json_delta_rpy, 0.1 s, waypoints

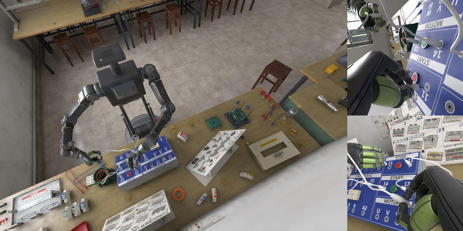R 433 -315 973, -1 87 -50, 100 4 4, 0, tips 19 34 107, 19 54 108, 6 45 63, -10 43 56, -22 42 51. L 597 -139 972, 66 -41 -63, 57 82 6, 3, tips 16 -38 124, 21 -57 126, 4 -55 125, -12 -50 122, -28 -52 110. Base. Camera 941 30 2018, -48 19 -86, 43 90 -4

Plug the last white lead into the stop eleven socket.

{"right": {"position": {"x": 0.1, "y": -0.1, "z": 0.1}, "rotation": {"roll": 0.2, "pitch": 0.5, "yaw": 0.1}, "grip": 0.01, "thumb": {"thumb_x": 0.7, "thumb_y": 10.9, "thumb_z": -5.7}, "index": {"index_x": 2.1, "index_y": -9.7, "index_z": -6.8}, "ring": {"ring_x": -0.5, "ring_y": -0.5, "ring_z": 0.6}, "little": {"little_x": 0.4, "little_y": 0.0, "little_z": -0.1}}, "left": {"position": {"x": -0.2, "y": -1.1, "z": -0.9}, "rotation": {"roll": 0.1, "pitch": 0.3, "yaw": 0.0}, "grip": 0.00, "thumb": {"thumb_x": 2.0, "thumb_y": -14.0, "thumb_z": -5.0}, "index": {"index_x": -1.0, "index_y": 11.1, "index_z": -4.0}, "middle": {"middle_x": 0.3, "middle_y": 3.7, "middle_z": -1.7}, "ring": {"ring_x": 0.0, "ring_y": -0.3, "ring_z": 0.0}, "little": {"little_x": 0.0, "little_y": -0.4, "little_z": 0.0}}, "base": {"forward": -0.1, "left": -0.6, "turn_left": 0.0}}
